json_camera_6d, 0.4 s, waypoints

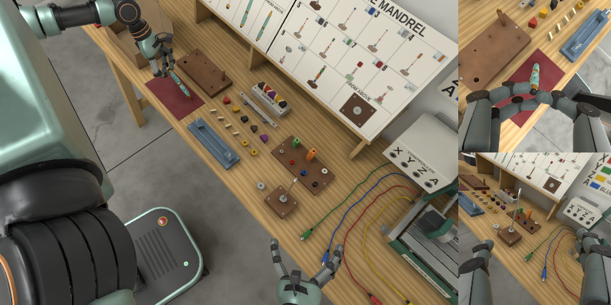R 178 224 717, 32 -61 72, 92 2 -40, 126, tips 0 -75 146, 12 74 147, -12 74 147. L -201 -267 1025, 35 55 76, -17 83 -53, 0, tips 0 10 130, 12 -13 132, -12 -1 127. Base. Camera 927, 4 -44 -90
{"right": {"position": [0.178, 0.224, 0.717], "rotation": [-0.230, -0.790, -0.569, 0.918, 0.018, -0.396], "gripper": 0.126, "thumb": [0.000, -0.075, 0.146], "index": [0.012, 0.074, 0.147], "middle": [-0.012, 0.074, 0.147]}, "left": {"position": [-0.201, -0.267, 1.025], "rotation": [0.921, -0.063, -0.386, -0.165, 0.832, -0.530], "gripper": 0.000, "thumb": [0.000, 0.010, 0.130], "index": [0.012, -0.013, 0.132], "middle": [-0.012, -0.001, 0.127]}, "base": [0.000, 0.000, 0.000]}

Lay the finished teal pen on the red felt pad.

{"right": {"position": [0.178, 0.224, 0.717], "rotation": [-0.231, -0.790, -0.569, 0.918, 0.018, -0.397], "gripper": 0.126, "thumb": [0.000, -0.075, 0.146], "index": [0.012, 0.074, 0.147], "middle": [-0.012, 0.074, 0.147]}, "left": {"position": [-0.236, -0.265, 1.060], "rotation": [0.933, -0.044, -0.358, -0.162, 0.835, -0.526], "gripper": 0.000, "thumb": [0.000, 0.002, 0.125], "index": [0.012, 0.001, 0.124], "middle": [-0.012, -0.001, 0.127]}, "base": [0.000, 0.000, 0.000]}
